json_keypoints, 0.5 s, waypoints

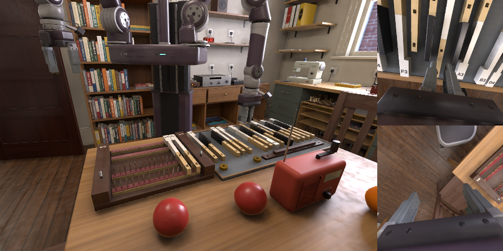R 347 -219 297, 0 0 -100, 0 100 0, 94. L 26 443 64, 0 -1 -100, 62 -79 1, 18. Base. Camera 861 391 341, -90 -25 -36, -27 96 1
{"right": {"points": [346.9, -218.6, 416.7, 346.7, -275.9, 296.8, 346.7, -161.9, 296.6]}, "left": {"points": [25.7, 444.2, 184.0, 37.9, 428.0, 64.2, 14.5, 457.9, 63.8]}, "base": [0.0, 0.0, 0.000]}

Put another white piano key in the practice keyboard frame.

{"right": {"points": [346.6, -219.1, 416.6, 346.5, -276.2, 296.7, 346.5, -162.2, 296.6]}, "left": {"points": [24.5, 445.9, 149.0, 36.5, 430.3, 29.1, 13.1, 460.2, 28.9]}, "base": [0.1, 0.0, 0.000]}
